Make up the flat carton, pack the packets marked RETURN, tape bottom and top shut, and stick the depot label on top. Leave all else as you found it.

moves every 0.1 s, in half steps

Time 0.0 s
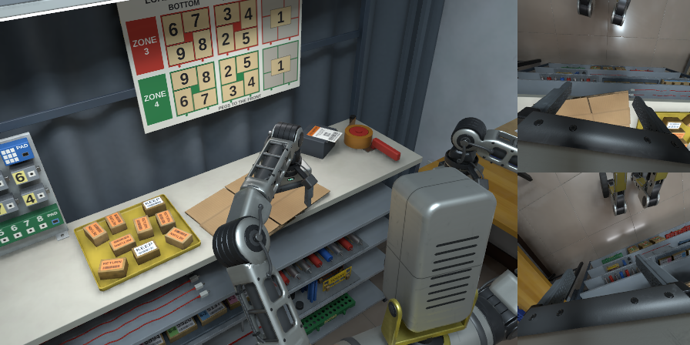C535 R609673448500600500406500465110e665636406 L510675454500600500407500464110e486636388

hold
R500498500 L500498500
R500490500e500490500 L500490500e500490500
R500478500e500478500 L500480500e500478500
R500470500e500468500 L500470500e500468500
R500462500e500462500 L500462500e500462500
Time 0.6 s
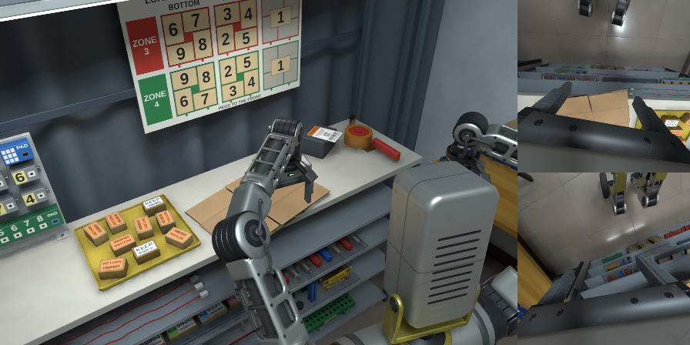C535 R609669448500600500406500465110e665632406 L510671454500600500407500464110e486631388

R500454500e499458498 L500452500e503458500
R500448500e497456500 L502448499e504458502
R500454500e497458500 L502452499e501460502
R500460500e500460500 L500460500e500460500
R500460500e500460500 L498462501e500460500
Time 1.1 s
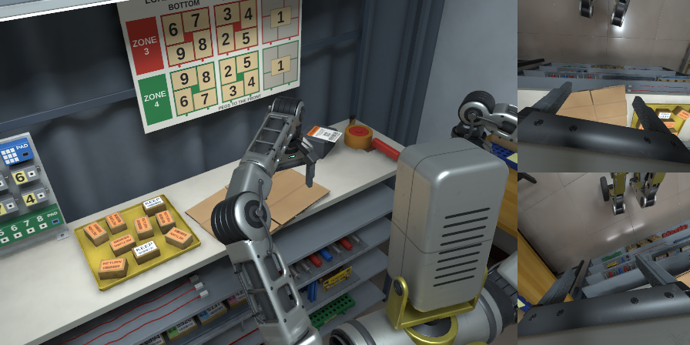C535 R609656448500600500406500465110e665620406 L511658454500600500407500464110e486620388

R500462500e500460500 L498462501e500460500
R500460500e500460500 L500460500e500460500
R500462500e501460502 L500462500e500460500
R500460500e500460500 L500458500e500460500
R500460500e500460500 L500460500e500460500
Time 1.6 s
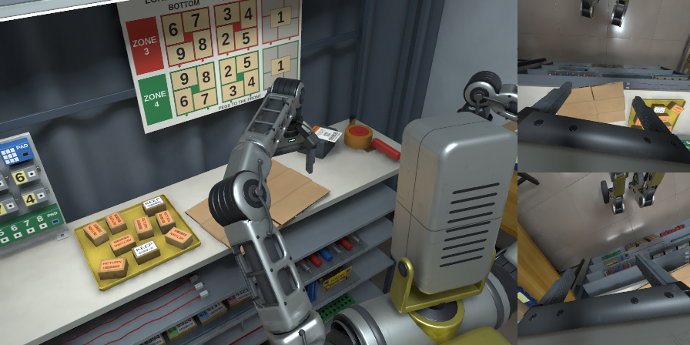C535 R609645448500600500406500465110e665609406 L510647454500600500407500464110e486609388

R500462500e500460500 L500462500e500460500
R500460500e500460500 L500462500e500460500
R500462500e501460502 L500462500e498460501
R500458500e500458500 L500458500e500458500
R500458500e500458500 L500458500e500458500
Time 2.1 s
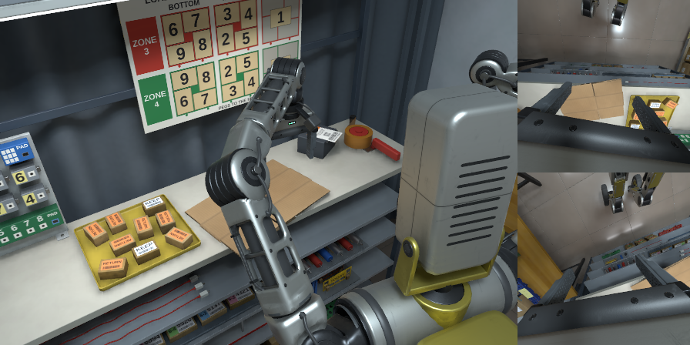C535 R609634448500600500406500465110e665598406 L510636454500600500407500464110e486598388

R500460500e500460500 L500458500e500458500
R500460500e500460500 L500460500e500460500
R500460500e500460500 L500460500e500460500
R500460500e500460500 L500460500e500460500
R500462500e500460500 L500462500e500460500
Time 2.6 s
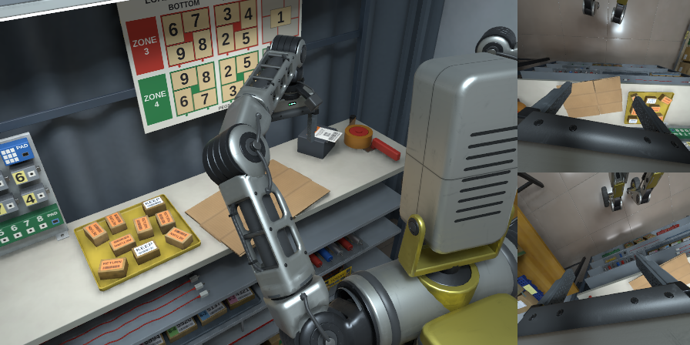C535 R609623448500600500406500465110e665587406 L510625454500600500407500464110e486587388

R500464500e501462502 L500464500e497460500
R500470500e504462502 L500470500e494460499
R500480500e503472500 L500480500e496470498
R500490500e502486499 L500492500e500486500
hold
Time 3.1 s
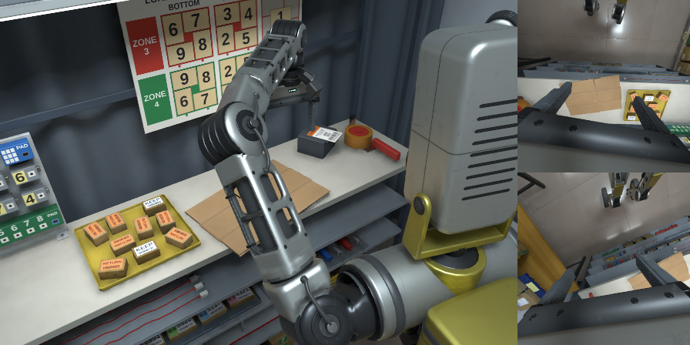C535 R609617448500600500406500465110e665579406 L510619454500600500407500464110e485579388

hold
hold
L525498458
L550498416
L557496397
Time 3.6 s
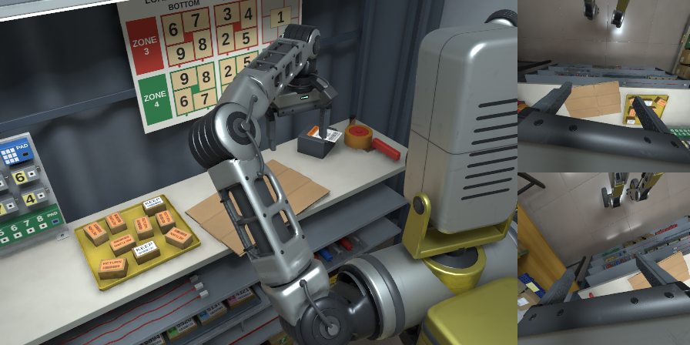C535 R609616448500600500406500465110e665579406 L517618443500600500407500464110e483576383

L554498405
L533500443e487494475
L512500480e492502496
hold
hold
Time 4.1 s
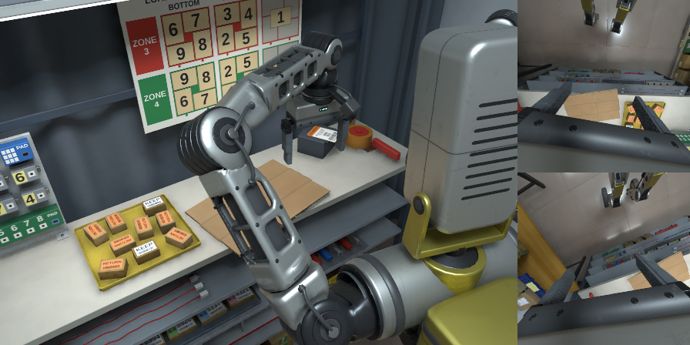C535 R609616448500600500406500465110e665579406 L523618433500600500407500464110e480574376

B500500499
B500500491
B500500476
L501500502 B500500460
R504500499 L504500502 B500500447
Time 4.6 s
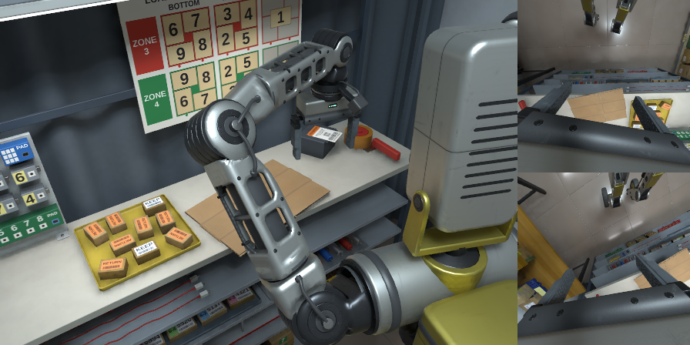C535 R617616444500600500404500473110e669579400 L530618437500600500404500472110e482574382

B500500437
B500500433
B500500433
B500500439
B500500449
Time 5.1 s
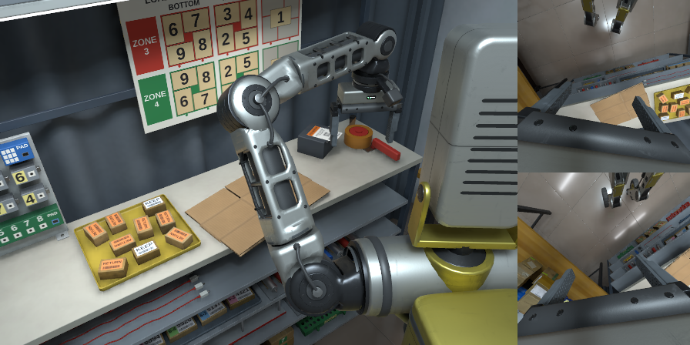C535 R637616430500600500400500497110e677579375 L551618444500600500400500496110e491574403

B500500462
B500500478
R498500501 B502500493
R497500503 L497500500 B509500501
B520500502
